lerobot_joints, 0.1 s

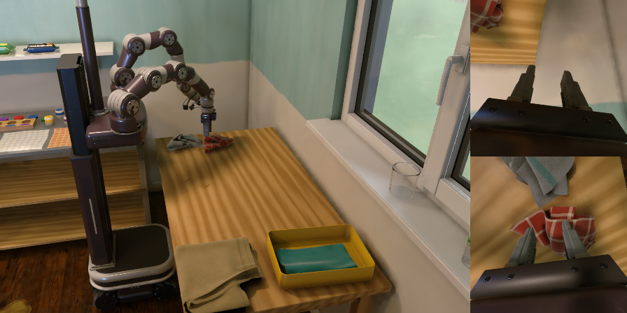R joints -39 65 15 55 1 45 63, 467 143 88, 0 1 -100, 41 91 1, 46. L joints 14 27 44 99 0 -36 -14, 521 307 158, 70 17 -70, -8 98 17, 45. Torso joints 743. Base. Camera 109 -1863 1074, 22 85 -49, 97 -24 1
{"right_j1.pos": -39.0, "right_j2.pos": 64.5, "right_j3.pos": 15.1, "right_j4.pos": 55.3, "right_j5.pos": 0.7, "right_j6.pos": 44.8, "right_j7.pos": 62.7, "right_grip.pos": 49, "left_j1.pos": 14.4, "left_j2.pos": 27.5, "left_j3.pos": 43.6, "left_j4.pos": 99.3, "left_j5.pos": -0.3, "left_j6.pos": -36.3, "left_j7.pos": -13.6, "left_grip.pos": 48, "t1.pos": 742.9, "forward.pos": 0.0, "left.pos": 0.0, "turn_left.pos": 0.0}

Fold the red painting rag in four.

{"right_j1.pos": -39.2, "right_j2.pos": 65.9, "right_j3.pos": 14.9, "right_j4.pos": 54.3, "right_j5.pos": 0.8, "right_j6.pos": 44.4, "right_j7.pos": 65.6, "right_grip.pos": 49, "left_j1.pos": 14.2, "left_j2.pos": 29.0, "left_j3.pos": 46.6, "left_j4.pos": 98.2, "left_j5.pos": 0.2, "left_j6.pos": -46.0, "left_j7.pos": -14.9, "left_grip.pos": 49, "t1.pos": 742.9, "forward.pos": 0.0, "left.pos": 0.1, "turn_left.pos": 0.0}
